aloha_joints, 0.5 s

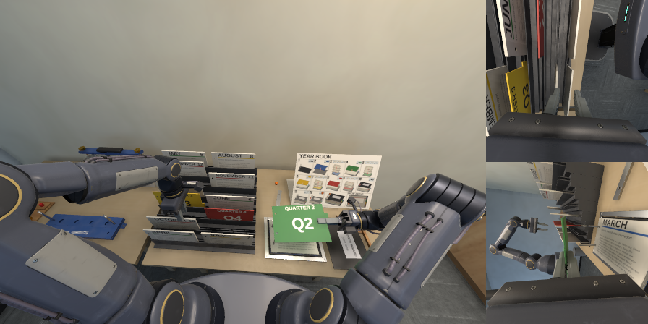R joints 35 48 -18 93 44 97 99, 366 -292 966, 1 98 -19, 16 -19 -97, 3. L joints 6 12 6 119 -24 61 -75, 337 248 1028, -14 -1 -99, -99 1 14, 26. Torso joints 578. Base. Camera 54 4 1595, 71 4 -70, 5 -100 0
[0.109, 0.202, 0.106, 2.070, -0.416, 1.057, -1.314, 0.24, 0.610, 0.843, -0.321, 1.622, 0.774, 1.701, 1.724, 0.02, 0.578, 0.000, 0.000, 0.000]

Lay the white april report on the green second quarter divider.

[0.315, 0.184, -0.036, 2.234, -0.533, 0.683, -1.513, 0.24, 0.598, 0.933, -0.350, 1.569, 0.784, 1.678, 1.843, 0.00, 0.578, 0.000, 0.000, 0.000]
